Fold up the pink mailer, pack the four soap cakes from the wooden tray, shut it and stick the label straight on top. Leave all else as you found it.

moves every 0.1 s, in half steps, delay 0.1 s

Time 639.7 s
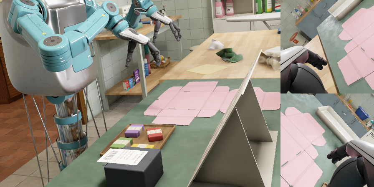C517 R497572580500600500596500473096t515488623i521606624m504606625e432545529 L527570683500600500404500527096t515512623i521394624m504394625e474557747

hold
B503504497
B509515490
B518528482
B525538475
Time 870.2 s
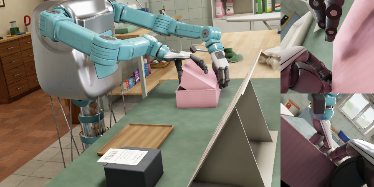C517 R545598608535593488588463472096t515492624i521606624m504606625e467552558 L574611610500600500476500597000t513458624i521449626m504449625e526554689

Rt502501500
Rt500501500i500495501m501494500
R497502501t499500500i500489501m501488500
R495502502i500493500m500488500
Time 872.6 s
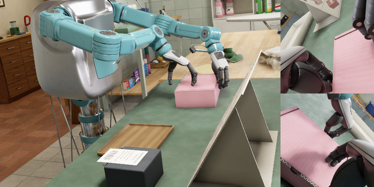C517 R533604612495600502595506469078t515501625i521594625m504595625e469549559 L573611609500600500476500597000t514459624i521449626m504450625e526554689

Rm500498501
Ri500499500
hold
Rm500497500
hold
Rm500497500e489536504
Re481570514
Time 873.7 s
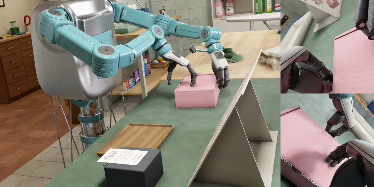C517 R533604612494600502595507469077t515501624i521593625m504593625e465564563 L573611609500600500476500597000t514459624i521449626m504450625e526554689

Re476574555
Re477570564
Re478564571
Re479558578
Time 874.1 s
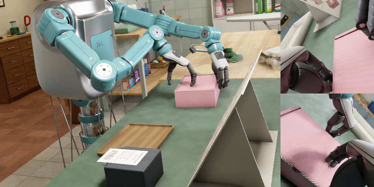C517 R533604612494600503595507469077t515501624i521593625m504593625e460580574 L573611609500600500476500597000t514459624i521449626m504450625e526554689

Re481550583
Re482542588
Rm500500501e485530585
hold
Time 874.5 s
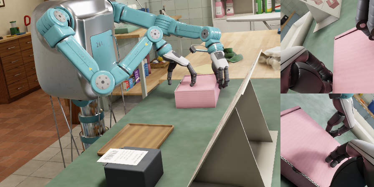C517 R533604612494600503595507469077t515501624i521593625m504592625e456590591 L573611609500600500476500597000t514459624i521449626m504450625e526554689

Rm500501500
R499504497
hold
hold
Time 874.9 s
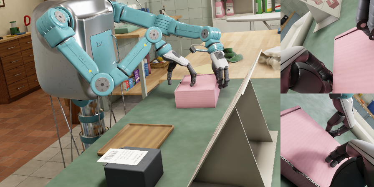C517 R533604612494600502595506469077t515501624i521593625m504593625e455592597 L573611609500600500476500597000t514459624i521449626m504450625e526554689

R501464498t500502500i500496500m500497500e524482480 L503488499
R499430493t500508500i500491500m500491500e542462453 L505476498t501498499i500502499
R488422467499500497500t500512500i500487500m500488500e531454422 L505464498
R474442434499500497500t500511500i500487500m500488500e502460399 L503460499
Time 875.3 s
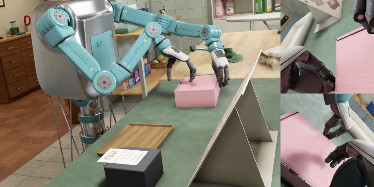C517 R533597611494600502595506469072t515503624i521589625m504590625e459589593 L574609609500600500476500597000t514459624i521449626m504450625e526553689

R460468406498502495500t500511500i500487500m500488500e466470383 L500454500
R452488390497502492500t500510500i500488500m500488500e435486393 L497454503t501497499i499503499
R446496383497502492500t500509500i500490500m500489500 L497454512500502500500
R443498386497502492500t500510500i500496500m500495500 L497460523500506500500e518482534
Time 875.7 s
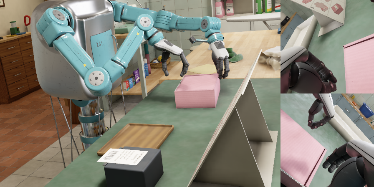C517 R526589594498600500595501468042t515517625i521573625m504575625e453583571 L574600609500600500476500597000t514459624i521449625m504450625e529549691

R440498387497502492500t500499500m500499500 L499474537499508497500
R437498388497502492500t501506499i500495499m500497499 L501488548500510496500
R435498389496504489500t500502500i500499500m500498500 L500500555499512497500
R432498390496504489500t500505499i500498500m500499500 L502504555497514497500i500502499
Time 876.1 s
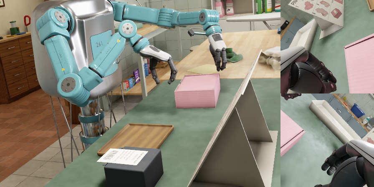C517 R513588569505600498594495467031t515522624i521568625m504569625e432583557 L574594616502600500481501598000t514459624i521449625m504450625e532548701

R429496391495502491500t501511497i500494498m500497499 L502506555497514497500
R429496393495502491500t500502500i500499500m500499500 L502508555500512496500
R426496394496504489500t500505499i500497499m500498499e392476497 L503506554500512496500
R425496396496504489500t499495502i500505502m500501501e403486513 L503508554499514497500t501498499
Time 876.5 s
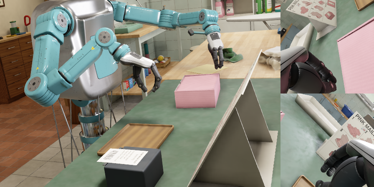C517 R499588546512599495593487466018t516531623i521563624m504566624e407577550 L574595628506600498491503600000t514459624i521449625m504450625e533551713

R423494397496504489500e419492522 L502506555499514497500
R420494398495504491500e434498526 L502508555499512497500
R420496398495504491500i500501500m500501500 L502506555500512496500
R420494398495502491500 L502508555500512496500
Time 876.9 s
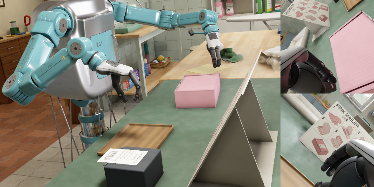C517 R483586524520598492591479464025t515527625i521567626m504567625e389576554 L575596640508600496500504600000t514459624i521449625m504450625e533553724

R419494400496502489500 L502508555498514495500
R418494402496504489500 L503506554497514497500t501497500
R418494402495504491500 L502506555499512497500
R418492402495504491500 L503506554500512496500
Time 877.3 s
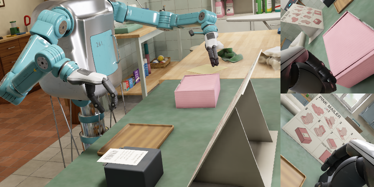C517 R466585503528596489588470463026t515527625i521567625m504568625e382575558 L575598651512599494510505599000t514459624i521449625m504450625e531554733

R424492404495504491500 L502508555500514496500i500503499
R433492414495502491500 L502506551499512497500
R459496448 L502504531
L502502512500502500500
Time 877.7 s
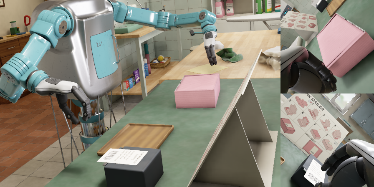C517 R451583483534593486585463463026t515526625i521567625m504568625e382572555 L576599663514599492519505598000t514459624i522449625m504450625e528555741

R499500497
hold
hold
Lt503496499i500498501m499500500
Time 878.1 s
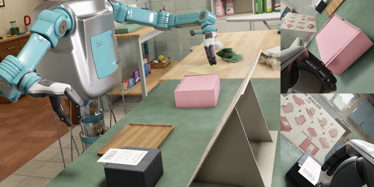C517 R449583480534593485585463463026t515526625i521567625m504568625e382572554 L576599664514599492520505598000t514459624i522449625m504450625e528555742

Lt524487496i502474504m499486504
Lt542474484i506439496m498449507
Lt545461470i508419476m500421495
Lt525455459i503434468m501420478
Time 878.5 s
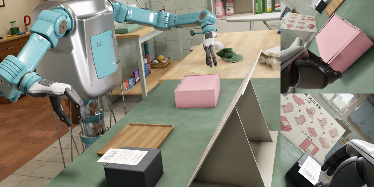C517 R449583480534593485585463463026t515526625i521567625m504568625e382572554 L576599664514599492520505598014t546443617i526408628m502419633e528555742

Lt503460462i500464473m502444470
Lt494475476i498487487m501474481
Lt492488489i499496495m501489489
Lt494496499
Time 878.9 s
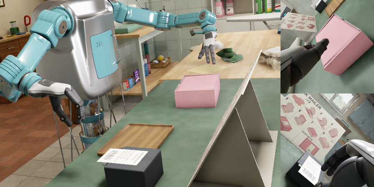C517 R449583480534593485585463463026t515526625i521567625m504568625e382572554 L576599664514599492520505598030t560398575i527357598m504349605e528555742

R509518495496502489500
R524550489488502473500
R538574484481500459500 Lt499500500m500499499
R541582481479500454500 Lt498499500
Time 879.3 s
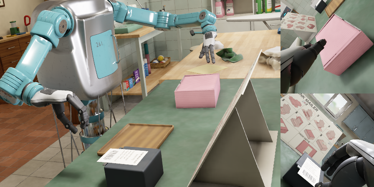C517 R452589479546587480579450465026t515526625i521567625m504568625e385577557 L576599664514599492520505598029t556397575i527357597m504347602e528555742

R542576479481500459500 Lt500499500
R544568480483500464500
R543548481487500475500
R538528484 Lt499500500
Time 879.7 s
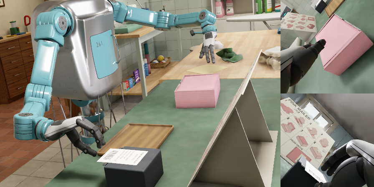C517 R462604474569566470561425473026t515526625i521567625m504568625e401588562 L576599664514599492520505598029t556396574i527357597m504346602e528555742

R527510488 Lt499500500
hold
hold
Lt501500500
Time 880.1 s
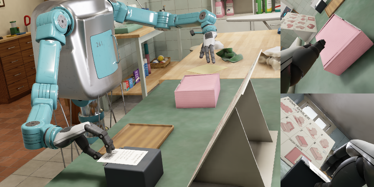C517 R467606472570564469559423474026t515526625i521567625m504568625e408587559 L576599664514599492520505598029t555396574i527357597m504346602e528555742

hold
hold
hold
R500502500
hold
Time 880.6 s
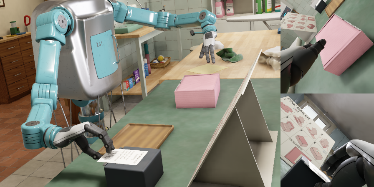C517 R467606472570565469559424474026t515526625i521567625m504568625e408587559 L576599664514599492520505598029t556396575i527357597m504346602e528555742

hold
hold
Rt500506500i500495500m500495500
hold
Rt500506500i500494500m500495500
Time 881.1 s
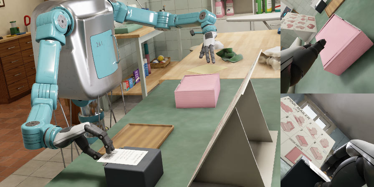C517 R467606472570565469559424474021t515529625i521565626m504565625e408587559 L576599664514599492520505598029t556396575i527357597m504346602e528555742

Rt500506500i500494500m500495500
Rt500505500i500494500m500495500
Rt500505500i500494500m500495500
Rt500506500i500494500m500495500
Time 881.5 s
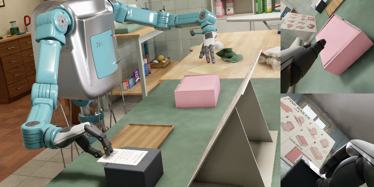C517 R467606472570565469559424474008t515536625i521558626m504559625e408587559 L576599664514599492520505598029t556396575i527357597m504346602e528555742

Rt500505500i500494500m500495500
Rt500507499i500499499m500497500
Rt501509496i499494497m500498498
hold
